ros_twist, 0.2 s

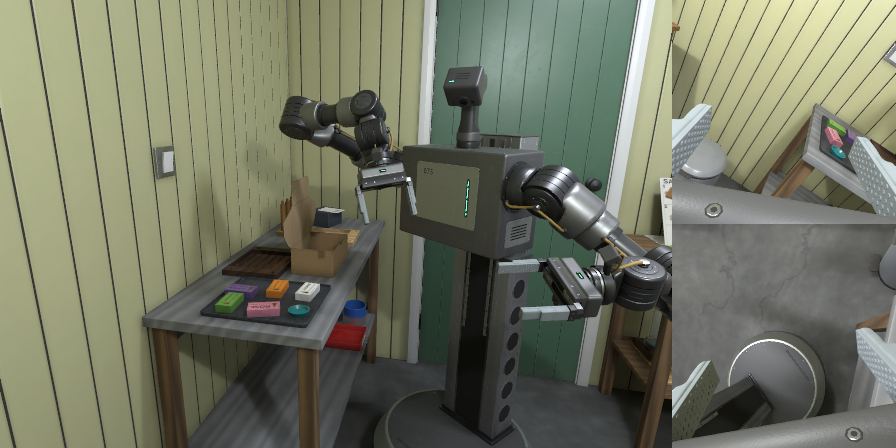R 362 27 284, 7 43 -90, 89 -43 -14, 110. L 387 385 223, 79 -61 -7, -56 -77 30, 110. Base. Camera 1044 764 522, -56 -79 -25, -82 58 0

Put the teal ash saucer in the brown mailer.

right_twist: {linear: {x: 0.001, y: -0.001, z: 0.002}, angular: {x: 0.00, y: 0.00, z: 0.00}}
right_gripper: {position: 0.110}
left_twist: {linear: {x: 0.000, y: 0.000, z: 0.000}, angular: {x: 0.00, y: 0.00, z: 0.00}}
left_gripper: {position: 0.110}
cmd_vel: {linear: {x: -0.086, y: 0.005}, angular: {z: -0.64}}
